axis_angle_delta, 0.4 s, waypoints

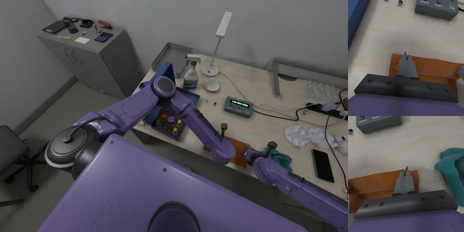R 408 -279 57, 64 2 -77, 3 -100 0, 2. L 404 -106 64, 64 2 -77, 3 -100 0, 2. Base. Head 25 62. Camera 108 27 697, 43 20 -88, 42 -91 0

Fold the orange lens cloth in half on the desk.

right position: 0.0 0.0 0.1; gripper: 0.1
left position: 0.8 0.1 -0.5; gripper: 0.1
base: 0.0 0.0 0.0
head: -0.3 -0.1
